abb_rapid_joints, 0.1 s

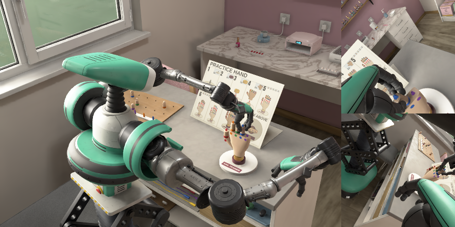R joints 122 95 -100 79 -57 113 82, 329 -529 175, 1 0 -100, -6 100 0, 65, tips 15 7 124, 24 87 126, 7 87 125, -10 41 66, -21 39 60. L joints 114 -12 -92 74 68 -83 78, 478 -219 188, 5 4 -100, -98 17 -4, 9, tips 15 -34 124, 24 -58 125, 6 -59 125, -10 -43 56, -22 -42 51. Torso joints 240. Base. Camera -523 -998 1037, 54 66 -52, 75 -65 -5
T_ROB_R: MoveAbsJ [122.3,95.3,-100.2,79.4,-56.8,112.6,82.2], vmax, fine, tool0;
T_ROB_R: g_MoveTo 65.4;
T_ROB_R: Set_thumb [14.6,6.9,124.0];
T_ROB_R: Set_index [23.7,87.3,125.5];
T_ROB_R: Set_middle [6.7,87.4,125.4];
T_ROB_R: Set_ring [-9.6,40.6,66.2];
T_ROB_R: Set_little [-21.4,39.0,59.7];
T_ROB_L: MoveAbsJ [113.5,-11.8,-91.8,74.4,67.7,-82.6,78.0], vmax, fine, tool0;
T_ROB_L: g_MoveTo 8.9;
T_ROB_L: Set_thumb [14.8,-34.4,123.7];
T_ROB_L: Set_index [23.8,-57.5,125.3];
T_ROB_L: Set_middle [5.7,-59.2,124.9];
T_ROB_L: Set_ring [-10.4,-42.7,55.9];
T_ROB_L: Set_little [-21.7,-42.1,50.8];
Set_torso [239.6];
Set_base [0.0,0.0,0.0];

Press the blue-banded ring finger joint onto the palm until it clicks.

T_ROB_R: MoveAbsJ [122.4,95.4,-100.1,79.5,-56.8,112.6,82.2], vmax, fine, tool0;
T_ROB_R: g_MoveTo 65.8;
T_ROB_R: Set_thumb [14.7,6.7,124.0];
T_ROB_R: Set_index [23.7,87.5,125.5];
T_ROB_R: Set_middle [6.7,87.5,125.4];
T_ROB_R: Set_little [-21.2,39.5,59.2];
T_ROB_L: MoveAbsJ [113.5,-11.9,-91.7,74.2,67.7,-82.7,77.9], vmax, fine, tool0;
T_ROB_L: g_MoveTo 0.0;
T_ROB_L: Set_thumb [15.8,-54.7,116.1];
T_ROB_L: Set_index [21.8,-47.5,121.3];
T_ROB_L: Set_middle [5.7,-46.2,117.8];
T_ROB_L: Set_ring [-10.6,-42.8,55.9];
T_ROB_L: Set_little [-21.3,-42.1,50.8];
Set_base [0.1,-0.1,0.0];
